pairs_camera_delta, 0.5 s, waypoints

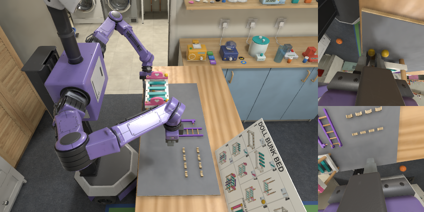R 50 158 864, 1 69 72, 1 72 -69, 0. L -75 -103 1326, 1 98 20, 100 -1 -1, 28. Base. Camera 926, -1 -69 -72

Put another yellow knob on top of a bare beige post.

R: position x=+0 y=+0 z=+0 | L: position x=+0 y=+11 z=+2 rotation rx=-0.2 ry=-0.3 rz=-0.3 | base forward=+0 left=+0 turn_left=+0.0
